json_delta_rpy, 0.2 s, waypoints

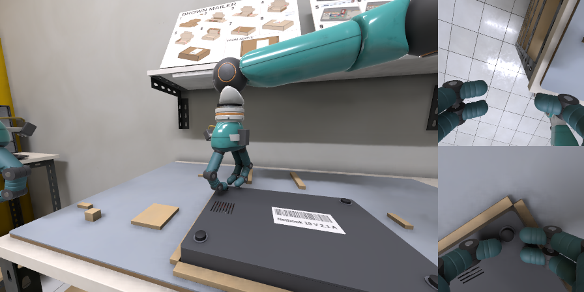R 501 -23 837, 0 0 -100, 71 -71 0, 18, tips 0 -18 129, 12 17 130, -12 17 130. L 413 382 853, 0 0 -100, 1 -100 0, 47, tips 0 32 129, 12 -31 131, -12 -31 130. Base. Head 0 8. Camera 189 0 976, 99 0 -14, 0 -100 0

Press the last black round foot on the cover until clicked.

{"right": {"position": {"x": 9.3, "y": -3.4, "z": 14.0}, "rotation": {"roll": -2.0, "pitch": -1.5, "yaw": 0.0}, "thumb": {"thumb_x": 0.0, "thumb_y": 0.1, "thumb_z": 0.0}, "index": {"index_x": 0.0, "index_y": -0.3, "index_z": -0.1}, "middle": {"middle_x": 0.0, "middle_y": 0.3, "middle_z": 0.0}}, "left": {"position": {"x": -0.1, "y": 0.0, "z": 0.1}, "thumb": {"thumb_x": 0.0, "thumb_y": -0.1, "thumb_z": 0.0}, "index": {"index_x": 0.0, "index_y": -0.5, "index_z": -0.2}, "middle": {"middle_x": 0.0, "middle_y": -0.2, "middle_z": 0.5}}, "base": {"forward": 0.0, "left": -0.2, "turn_left": 0.0}}
